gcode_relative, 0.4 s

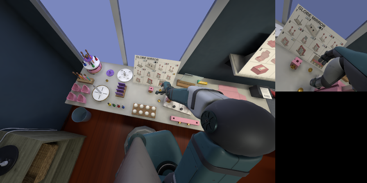R 205 500 218, -10 5 -99, 45 89 0, 57, tips 15 11 125, 24 83 126, 6 83 126. Base. Head 80 67. Camera -50 230 913, 7 38 -92, 99 -17 0

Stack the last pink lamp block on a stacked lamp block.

G91 G1 X-30.7 Y65.7 Z-59.4 A1.3 B2.3 C1.1 S56.9
